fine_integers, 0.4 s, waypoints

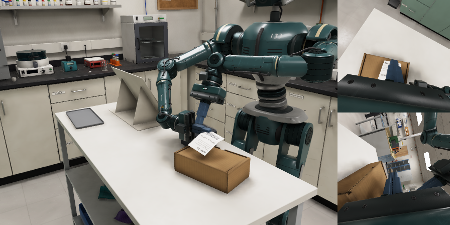R 453 -6 137, -10 99 -1, 1 1 100, 0. L 540 29 212, 50 4 -87, 6 -100 -1, 0. Base. Camera 1242 634 555, -65 -69 -32, -73 69 -3
45329,-598,13706,1026,-21706,-21551,3,53998,2903,21158,-30075,-866,-8078,0,0,0,0

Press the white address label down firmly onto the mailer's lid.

45306,-700,13210,1004,-21733,-21535,17,53983,2842,20366,-30098,-920,-8057,0,-9,5,0
